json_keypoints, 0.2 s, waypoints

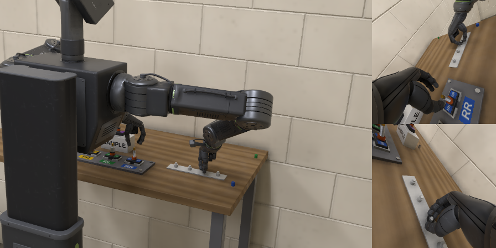R 430 -288 882, 0 0 -100, 86 50 0, 14, tips 13 24 104, 20 50 105, 6 50 105, -8 35 51, -18 34 46. L 381 -34 951, 0 0 -100, -86 52 0, 29, tips 13 -18 105, 20 -60 105, 5 -61 105, -9 -34 56, -18 -33 50. Base. Camera -1072 -769 1567, 89 33 -31, 36 -93 5
{"right": {"points": [430.1, -287.6, 1002.2, 415.9, -296.2, 882.2, 445.0, -279.3, 882.2], "thumb": [13.1, 24.0, 104.2], "index": [20.4, 50.0, 105.5], "middle": [5.8, 50.4, 105.3], "ring": [-8.3, 34.6, 50.6], "little": [-18.4, 34.0, 45.8]}, "left": {"points": [380.5, -33.3, 1071.4, 359.8, -20.9, 951.3, 402.0, -46.4, 951.5], "thumb": [12.8, -18.5, 104.9], "index": [20.3, -60.2, 105.4], "middle": [4.9, -60.5, 105.5], "ring": [-8.5, -34.0, 55.5], "little": [-18.1, -32.8, 49.9]}, "base": [0.0, 0.0, 0.000]}

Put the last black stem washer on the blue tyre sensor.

{"right": {"points": [430.1, -287.6, 1022.2, 421.5, -292.9, 902.2, 439.4, -282.6, 902.2], "thumb": [13.0, 28.9, 103.5], "index": [19.9, 47.4, 104.7], "middle": [5.5, 46.9, 103.9], "ring": [-8.3, 34.7, 51.2], "little": [-18.2, 34.1, 45.6]}, "left": {"points": [442.2, 1.0, 1131.4, 425.5, 19.2, 1011.4, 459.3, -16.8, 1011.4], "thumb": [13.1, -19.2, 104.9], "index": [20.2, -60.3, 105.4], "middle": [4.9, -60.7, 105.4], "ring": [-8.5, -33.9, 55.0], "little": [-17.9, -32.8, 50.0]}, "base": [0.1, -0.9, 0.000]}
